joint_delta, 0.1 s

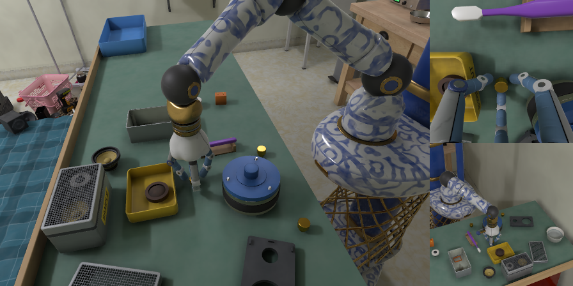R joints 33 50 54 84 -42 67 -113, 589 7 905, 0 2 -100, -78 63 1, 35, tips 0 -25 147, 22 13 147, -22 13 147. Torso joints 498. Base. Camera 684 469 1413, -24 -72 -65, -94 35 -4

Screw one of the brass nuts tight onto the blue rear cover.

R499500500501500498501499t500502500i499499500m501500500 B500500500
